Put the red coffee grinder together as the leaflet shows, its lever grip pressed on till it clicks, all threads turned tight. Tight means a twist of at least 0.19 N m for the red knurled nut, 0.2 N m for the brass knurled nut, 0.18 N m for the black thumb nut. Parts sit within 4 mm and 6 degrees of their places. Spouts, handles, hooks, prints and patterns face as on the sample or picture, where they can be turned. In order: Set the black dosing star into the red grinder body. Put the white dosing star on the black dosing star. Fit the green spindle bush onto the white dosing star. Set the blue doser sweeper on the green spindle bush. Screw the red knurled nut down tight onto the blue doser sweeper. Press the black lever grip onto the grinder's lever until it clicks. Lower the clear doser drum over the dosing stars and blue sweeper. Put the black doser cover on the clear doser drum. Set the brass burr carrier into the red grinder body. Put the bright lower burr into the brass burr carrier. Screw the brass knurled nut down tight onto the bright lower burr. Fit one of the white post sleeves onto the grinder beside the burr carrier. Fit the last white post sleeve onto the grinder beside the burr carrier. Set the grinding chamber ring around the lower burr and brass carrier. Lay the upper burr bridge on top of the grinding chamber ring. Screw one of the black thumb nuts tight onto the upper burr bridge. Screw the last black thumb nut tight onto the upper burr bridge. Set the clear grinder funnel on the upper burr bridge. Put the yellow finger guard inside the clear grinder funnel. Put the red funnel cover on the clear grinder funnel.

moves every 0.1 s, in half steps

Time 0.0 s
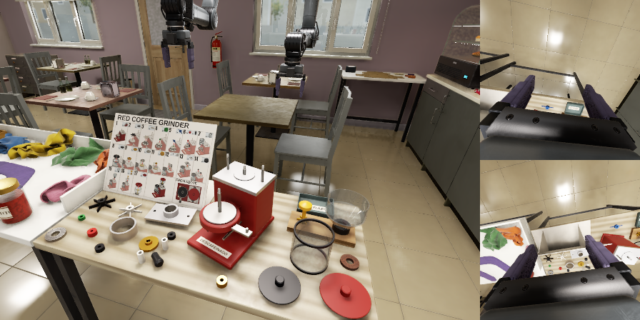C528 R439542515500600500596500471094e458497603 L555574535500600500596500471094e587518620

hold
B500500504
B500500515
B500500529
B500500542
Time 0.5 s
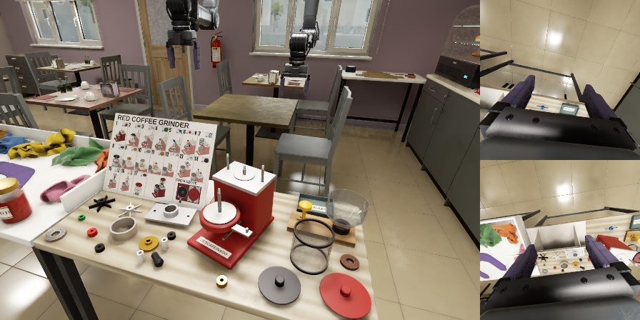C528 R445542510500600500597500475094e460497599 L560574536500600500597500476094e588518622

B500500554
B500500562
B500500568
B500500571
B500500570
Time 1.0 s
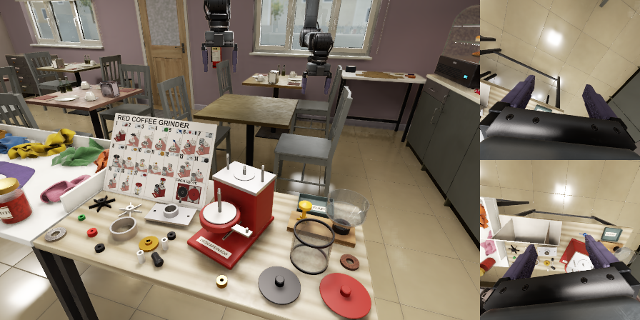C528 R485542492500600500600500502094e474497583 L589574548500600500600500502094e593518637

B500500566
B500500560
B500500551
B500500539
B500500525
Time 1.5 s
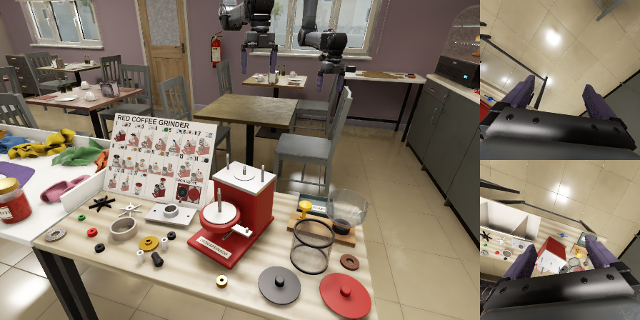C528 R517542486500600500598500522094e489497573 L608574561500600500598500522094e594518650

B500500511
B503498502
B510493499
B519488499
B528482500
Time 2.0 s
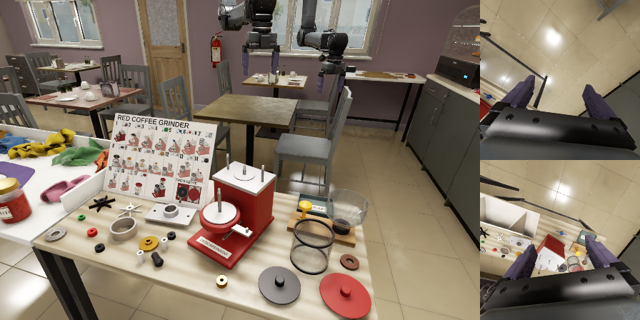C528 R516542480500600500597500523094e489498567 L606574556500600500597500523094e592518647

B535478500
B541474500
B547470500
B551467500
B553465500
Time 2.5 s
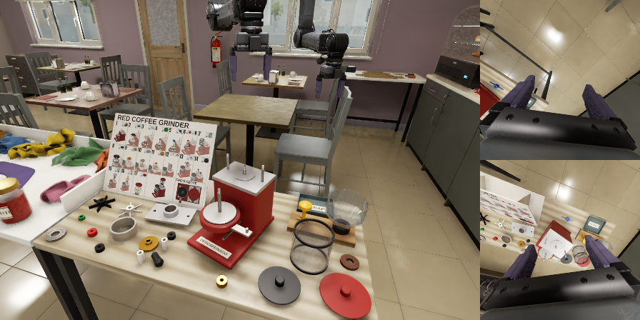C528 R507542455500600500597500523094e479498540 L597574530500600500597500523094e583518620

B555465500
B555465500
B554465500
B552467500
B549470500
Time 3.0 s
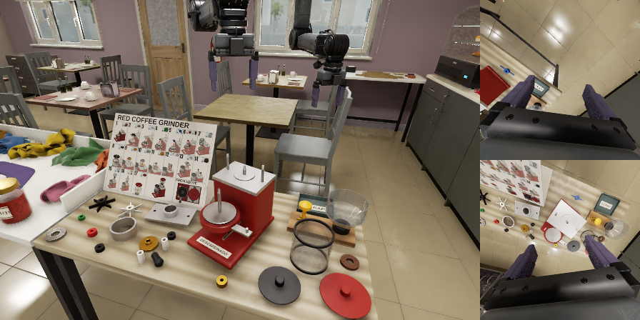C528 R494542418500600500597500523094e467497506 L584574493500600500597500523094e571518586

B544474500
B538479499
B531483499
B523487500
B514491500
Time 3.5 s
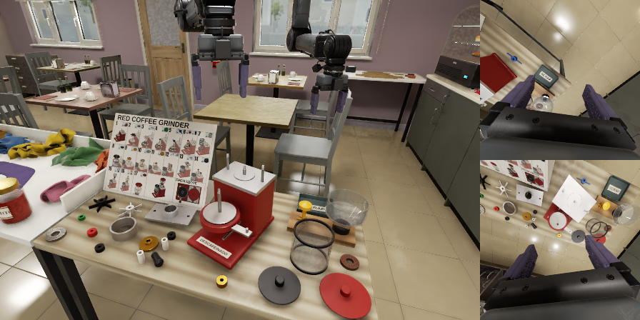C528 R488542398500600500597500523094e461497485 L578574473500600500597500523094e564518564

B506496500
hold
hold
hold
hold
hold
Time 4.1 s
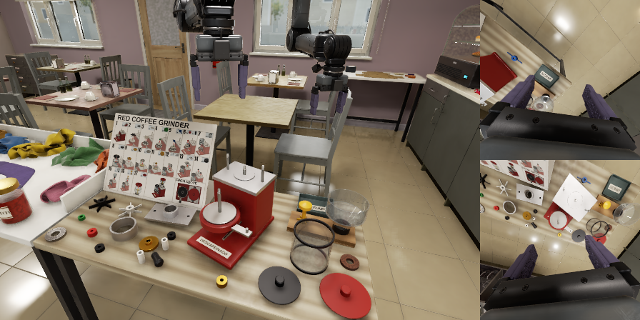C528 R488542397500600500597500523094e460497483 L578574473500600500597500523094e564518562

R502500499498498501500
R503496493496494500500
R506492487492488503500
R512486481487480506500
R517482475481472507500
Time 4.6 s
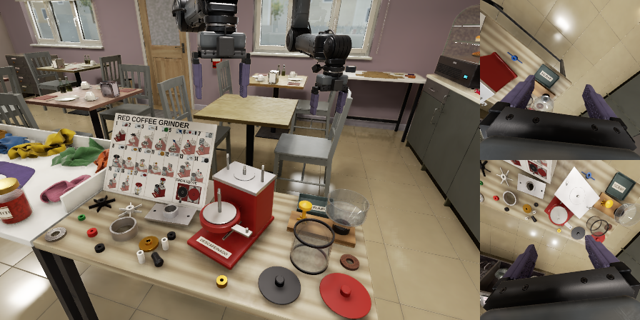C528 R489541395498600494595504532094e460497482 L578574473500600500597500523094e564518562

R521478470476466508500
R526474467474458512500
R535470466470452516500e492498495
R545466467467446519500
R555464470466438524500
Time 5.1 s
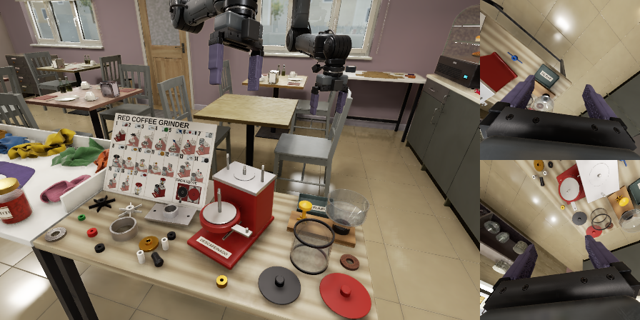C528 R498533386494594466571528564094e457497481 L578574473500600500597500523094e564518562

R558462473462432529500e482498495
R566460477460428534500e482498495
R568462483457426541500e473496491
R564464486454422548500e462492484
R556476488454418555500e447486479
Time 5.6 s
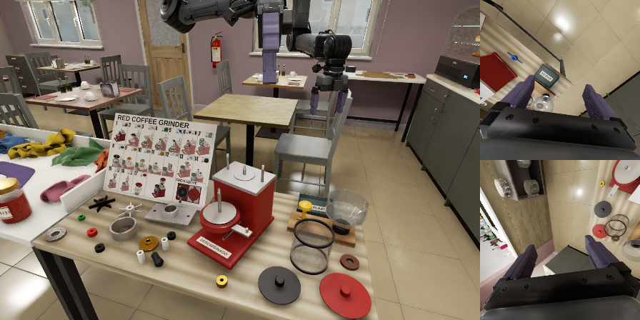C528 R514523380499574433509567573094e450495478 L578574473500600500597500523094e564518562

R540494489456414561500e431476473
R512518490463414566500e416464468
R479548497473420566500e404454468
R441576504486426563500e400448473
R403596514500434559500e398444481
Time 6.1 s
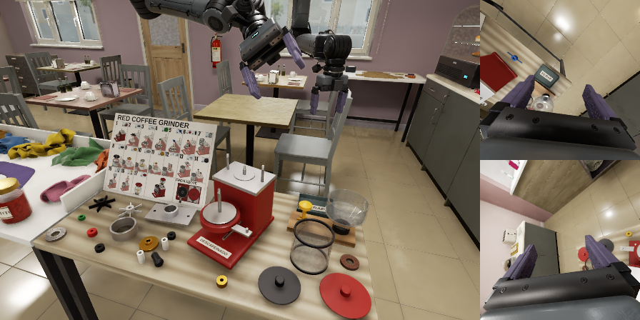C528 R516531378524555420419557515094e427485470 L578574473500600500597500523094e564518562

R368606527512442556500e401440489
R339612540522450554500e405438496
R312608555530458552500e411436504
R291598570537466548500e414438514
R280582586543474542500e420440520
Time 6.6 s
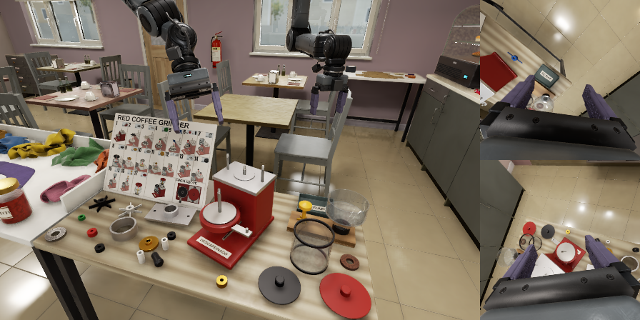C528 R470560392522582448403512479094e401468471 L578574473500600500597500523094e564518562

R281564603546482535500e426444525
R290544613547490530500e434450530
R305528618547496525500e444456531
R327514619545500519500e453460530
R351502615540504515500e458466531
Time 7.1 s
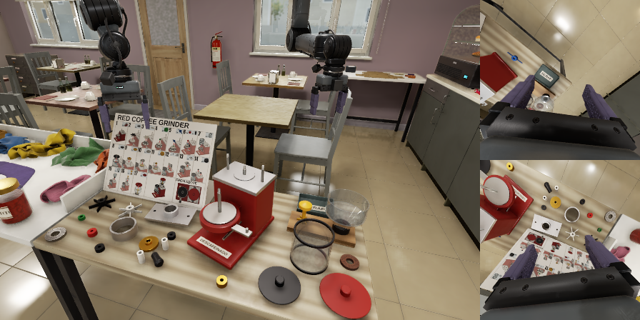C528 R415572424502599489405499470094e383455480 L578574473500600500597500523094e564518562

R373492611536508513500e464472530
R396488598532508510500e473478524
R423488580526508507500e480484520
R444488561519508504500e482488521
R463490542513506501500e489492512
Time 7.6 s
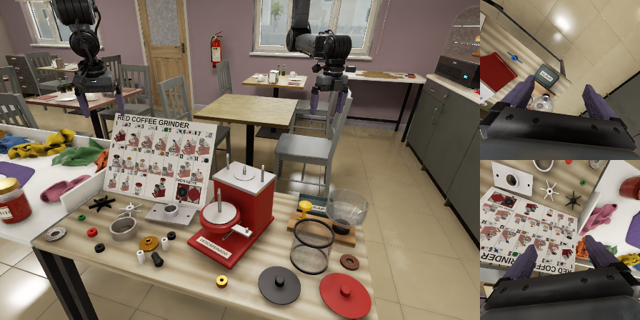C528 R389569449495599516403499476094e375449487 L578574473500600500597500523094e564518562

R480494524508502502500
hold
hold
hold
hold
L499500498
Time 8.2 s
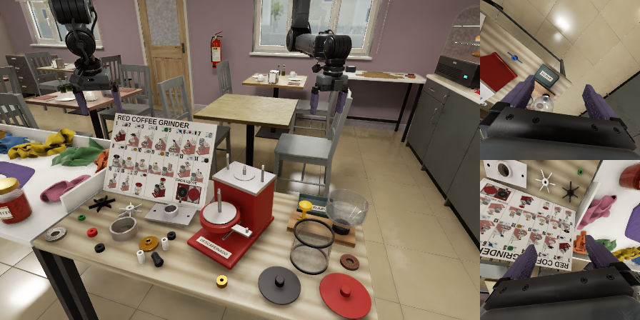C528 R387568452495598520403500477094e375448488 L578574473500600500597500523094e564518562

L495498489497502499500
L486496471492506498500
L475494452488512496500
L462492436483516496500
L452488419478520495500
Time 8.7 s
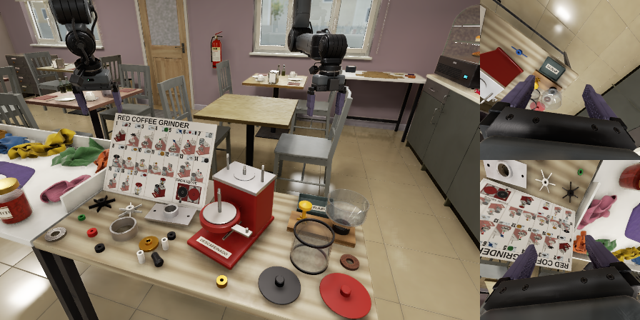C528 R387568452495598520403500477094e375448488 L573573465502600493599499516094e565518558

L438482405473524495500
L424474394469528496500
L406468389466534495500e509492447
L390464390464538495500e516488443
L378460393460540497500e512484440
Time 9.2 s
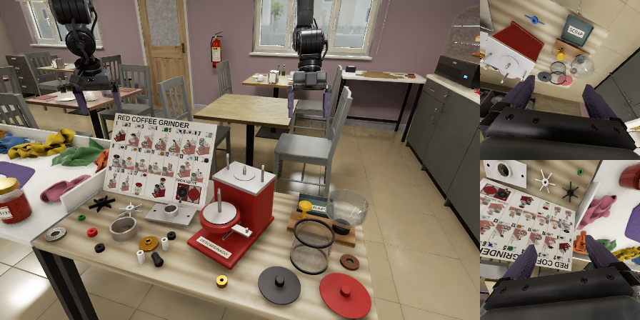C528 R387568452495598520403500477094e374448488 L549566434500592462599494486094e567516544

L363456402460546500500e510480437
L352456416460550500500e511476434
L350462434462552500500e512472433
L349472456465556501500e511468431
L354484479471560502500e511464431
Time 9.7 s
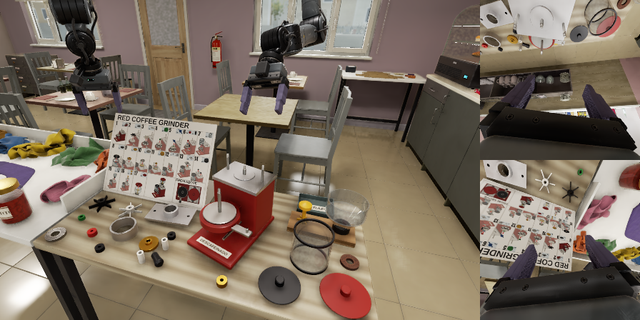C528 R387568452495598520403499477094e375448488 L509555413476574437582481446094e570508524

L365498503477562501500e509460433
L382514523483562499500e508456434
L406530538490562495500e504452436
L436544548497560492500e502448440
L465552553503558489500e497446443
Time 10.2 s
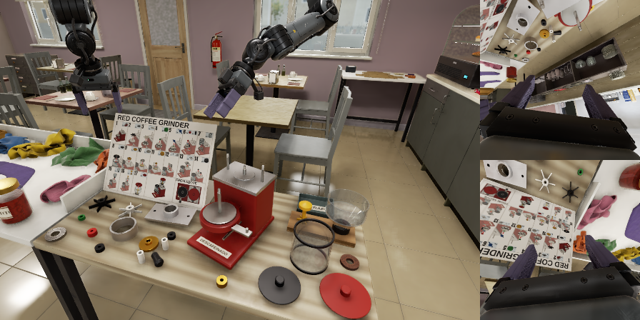C528 R387568452495598520403500477094e374448488 L480561420444567451539469413094e571496507

L495558553507554484500e495444447
L525558548512548481500e492444450
L551552539514542477500e488446455
L568542528515536474500e486446459
L582530517516530473500e482448464
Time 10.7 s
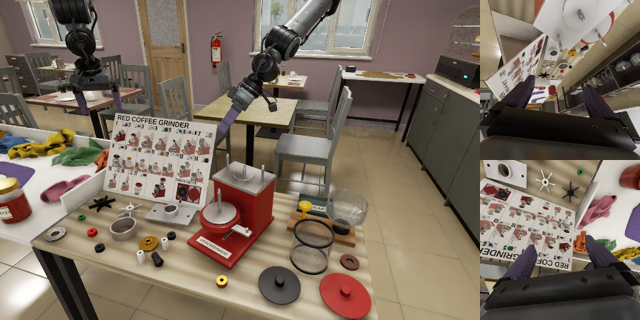C528 R387568452495598520403500477094e374448488 L489576431444581483493476403094e568481494

L591518506516524473500e480450468
R500500500 L594506495513518473500e478452473
L592494489512514474500e479456478
L588484482510510475500e481460481
L580478478507506477500e482464483
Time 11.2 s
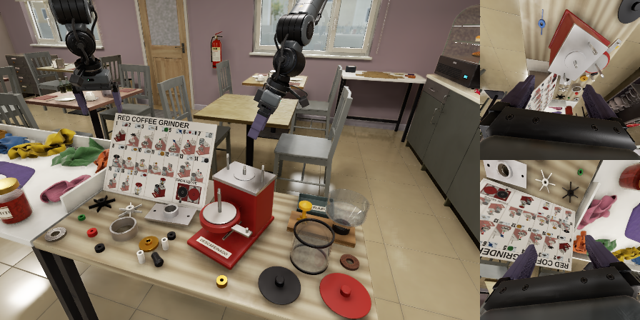C528 R387568452495598520403500477094e374448488 L512577430463593501474490404094e564469486

L570474480506504480500e485470488
L558472480504502483500e486476490
L548476482503500486500e490480492
L535480488504500491500e491486494
L521488492501500494500e493492497
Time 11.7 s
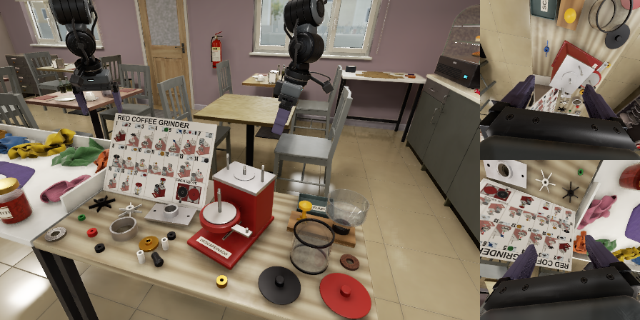C528 R387569452495598520403500477094e374448488 L529569424479598506471499404094e561462484

L511494495e497496499
Le499500498
hold
hold
hold
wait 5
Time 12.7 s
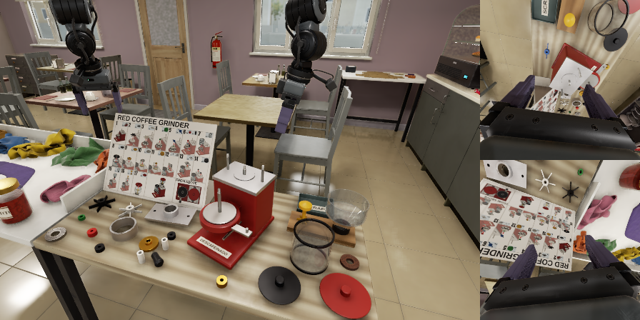C528 R387568452495598520403500477094e375448488 L531568424480598506471500404094e561462484

R496498498499506498460
R491494494496514498460
R484486486493528500460
R478480481490540499500
R470476474487548499500
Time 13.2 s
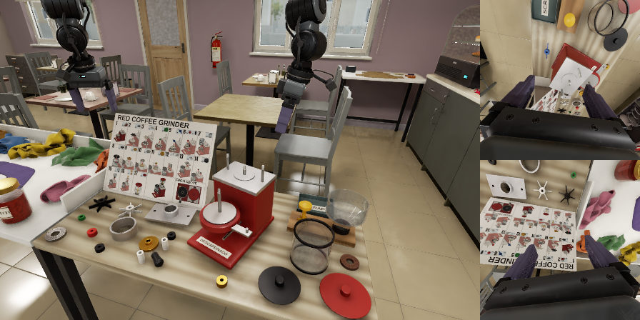C528 R383566450499599516400500497086e372446491 L531568424480598506471500404094e561462484

R464472473486556500460
R463470471485558502471
R466472472486554504500
R471476476489544505500
R474482481492532503500
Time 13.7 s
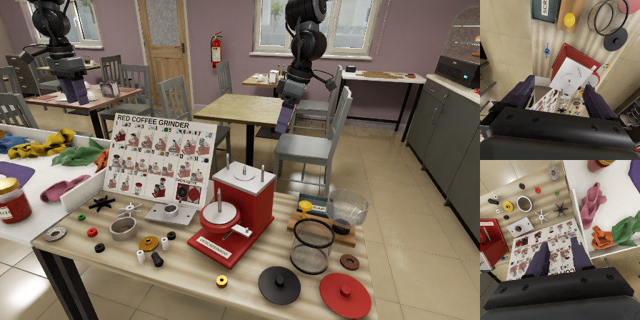C528 R375559443502600503410500543042e367443499 L531568424480598506471500404094e561462484

R482486486497518502500
R487490491
R494494494
hold
hold
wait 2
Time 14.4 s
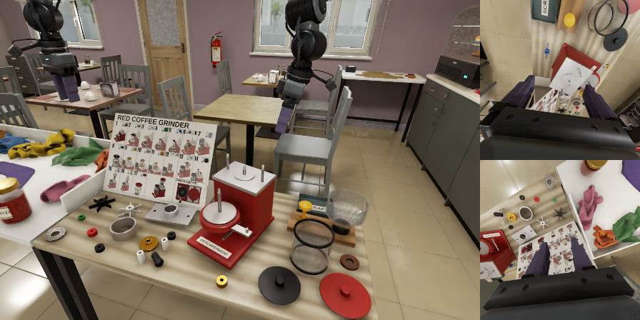C528 R371556440501600501415500553042e367442499 L531568424480598506471500404094e561462484

hold
R500502500
R500504500
R500508500e498504501 Le505500497
R500510500e498508501 Le511500495
R500512500e499512503 L500498500e513500494
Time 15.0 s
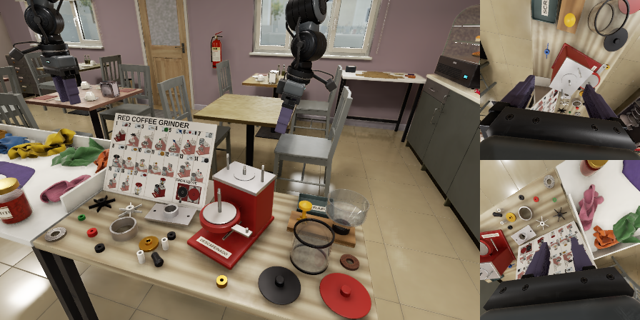C528 R371558440501600501415500553042e367443499 L531569424480598506471500404094e562462483

R500512500e499514503 Le513500494
R500516500e498516501 Le513502494
R502520499e498518501 Le516504495
R500522500e498520501 Le517506494
R500524500e498524501 Le516506495
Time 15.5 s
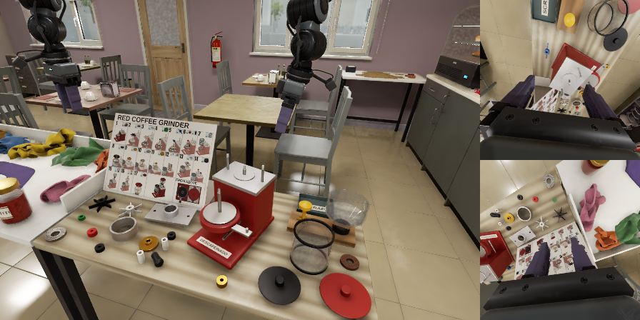C528 R371563440501600501415500553042e367448499 L531568424480598506471500404094e566463482

R500526500e499526503 Le516506495
R500528500e498528501 Le517506494
R500530500e498530501 Le518510495
R500532500e498530501 Le517510497
R500534500e500530500 L500498500e514510496
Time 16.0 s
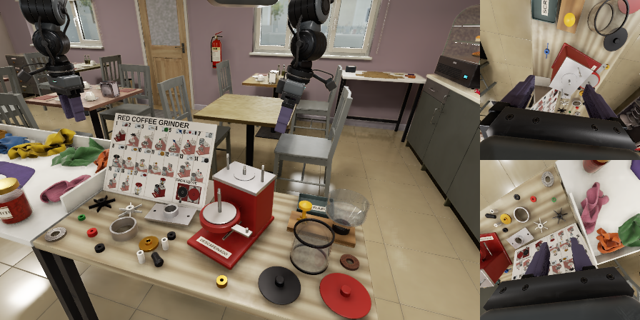C528 R371572440501600501415500553042e367456499 L531568424480598506471500404094e571465481

R500536500e502532499 Le514510496
R500538500e501532497 Le512510497
R500534500e500530500 Le511510498
R500530500e498528501 Le511510498
R500530500e498530501 Le511510498
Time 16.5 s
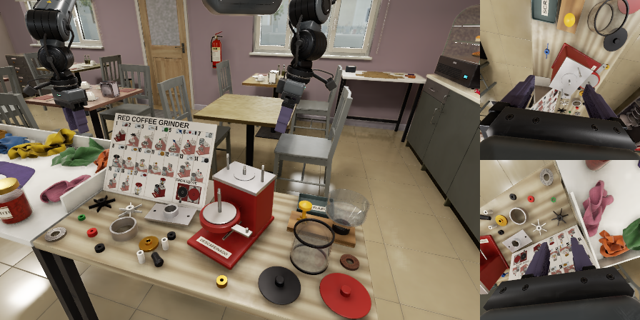C528 R371581440501600500415500553042e368465498 L531568424480598506471500404094e575468480

R500530500e498530501 Le511510498
R498532501e498530501 Le509512499
R500530500e498530501 Le509512499
R500532500e498532501 Le509512499
R502534499e498534501 Le507514500
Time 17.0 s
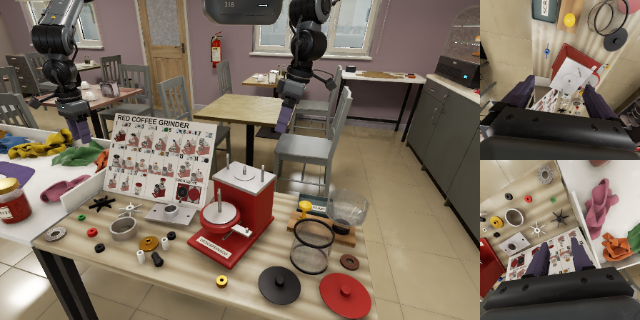C528 R371590440501600501415500553042e367474498 L531568424480598506471500404094e578471480

R500534500e498532501 Le507514500
R500536500e498534501 Le506514501
R500532500e499534503 Le507514500
R500532500500500500500e498530501 Le506514501
R499536498e498534501 Le504514502
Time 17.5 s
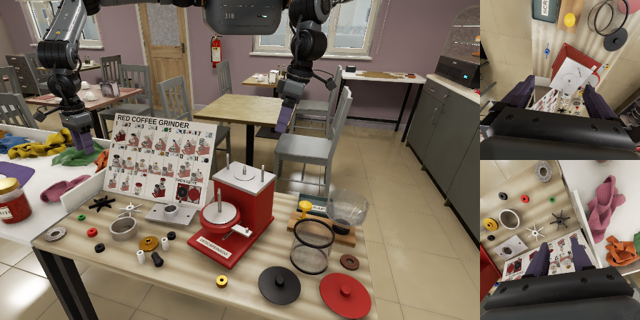C528 R371600440501600500415500553042e367484498 L531568424480598506471500404094e580475480

R500540500e498540501 Le504514500
R501538502e498538501 Le504518502
R500538500e498538501 Le504518502
R500542500e498542501 Le503518501
R500540500e498540501 Le502516503
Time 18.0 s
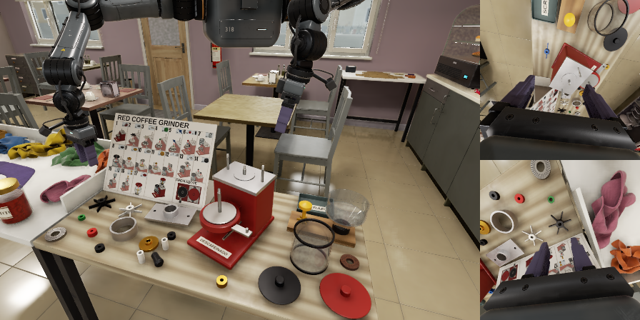C528 R371611440501600500415500553042e367495498 L531568424480598506471500404094e582479481

R500540500e500540500 Le501518502
R502538499e500538500 Le501518502
R500538500e500536500 Le499516503
R500538500e498538501 Le499516503
R500538500e499540503 L500500500e498518504
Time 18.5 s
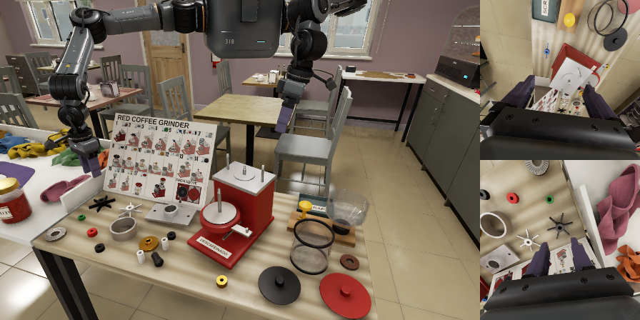C528 R371622440501600500415500553042e367506498 L531568424480598506471500404094e583484482

R500538500e499540503 Le498518504
R500536500e498540504 Le498518504
R500534500e498540504 Le496518505
R500534500e499536503 Le495518503
R500532500e499532503 Le495516503
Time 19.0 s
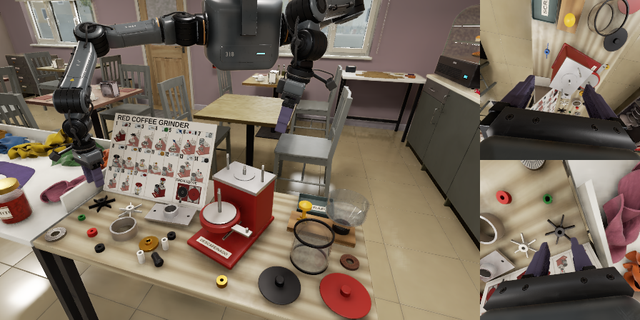C528 R371632440501600500415500553042e367517499 L531568424480598506471500404094e582489483

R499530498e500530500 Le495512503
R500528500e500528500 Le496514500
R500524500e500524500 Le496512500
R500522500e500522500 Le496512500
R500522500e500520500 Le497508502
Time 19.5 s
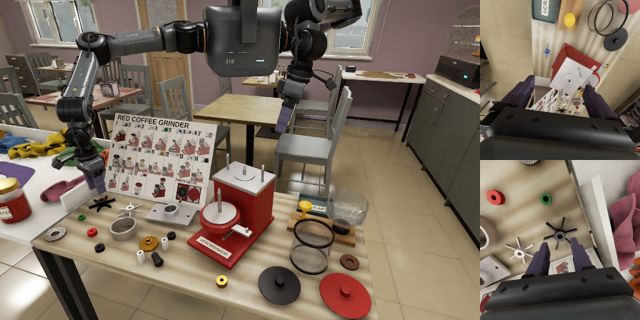C528 R371639440501600500415500553042e367524499 L531568424480598506471500404094e581493484

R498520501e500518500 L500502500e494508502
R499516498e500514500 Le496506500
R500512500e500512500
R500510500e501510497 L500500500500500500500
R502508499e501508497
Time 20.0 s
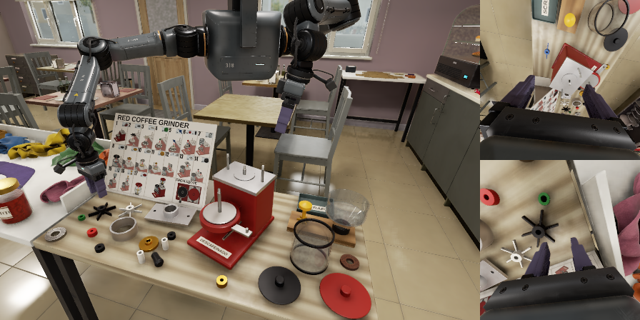C528 R371643440501600501415500553042e367528499 L531568424480598506471500404094e581494485

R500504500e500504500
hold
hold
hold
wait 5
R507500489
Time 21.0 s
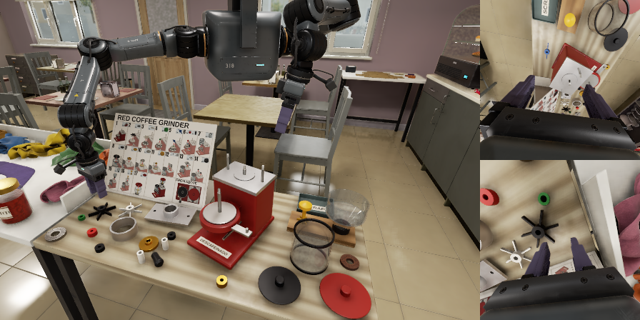C528 R371643440501600501415500553042e367529499 L531568424480598506471500404094e581494485

R514500477
R520500461498500501500
R525500453
R522500460
R515500474
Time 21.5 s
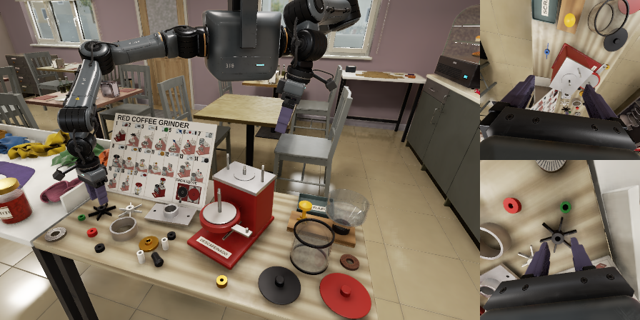C528 R376643430500600500415500553042e372531491 L531568424480598506471500404094e581494485

R505500490
hold
R500500500
hold
hold
R500510500
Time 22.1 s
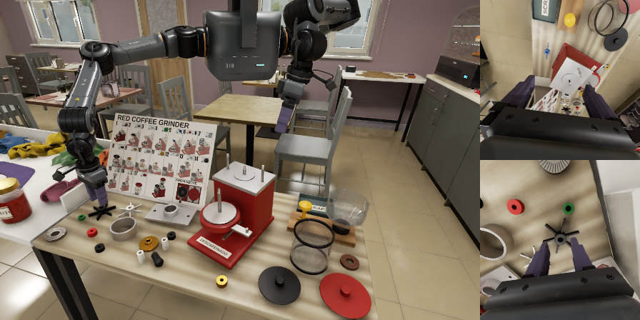C528 R377643429500600500415500553042e372532490 L531568424480598506471500404094e581494485

R498520501
R498532501
R498538501
R500532500
R500520500
